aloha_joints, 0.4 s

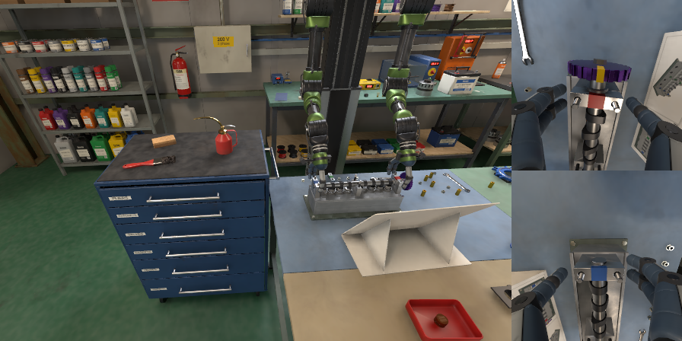R joints 8 -1 86 11 -45 162, 517 -273 155, 1 -2 -100, -100 -8 -1, 85, tips 0 -51 145, 12 50 147, -12 51 146. L joints -18 1 83 -15 -47 -155, 513 101 151, -1 -1 -100, 100 1 -1, 85, tips 0 52 146, 12 -51 147, -12 -51 146. Torso joints 841. Base. Camera 1370 -577 802, -83 4 -56, 6 100 -2
[-0.312, 0.015, 1.452, -0.267, -0.817, -2.697, 0.68, 0.000, 0.052, 0.146, 0.012, -0.051, 0.147, -0.012, -0.051, 0.146, 0.144, -0.025, 1.504, 0.183, -0.790, 2.823, 0.67, 0.000, -0.051, 0.145, 0.012, 0.050, 0.147, -0.012, 0.051, 0.146, 0.841, 0.000, 0.000, 0.000]

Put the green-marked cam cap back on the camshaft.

[-0.401, -0.038, 1.622, -0.307, -0.952, -2.629, 0.68, 0.000, 0.052, 0.145, 0.012, -0.052, 0.146, -0.012, -0.051, 0.146, 0.137, -0.157, 1.740, 0.189, -0.900, 2.825, 0.38, 0.000, -0.031, 0.129, 0.012, 0.030, 0.131, -0.012, 0.030, 0.131, 0.841, 0.000, 0.000, 0.000]
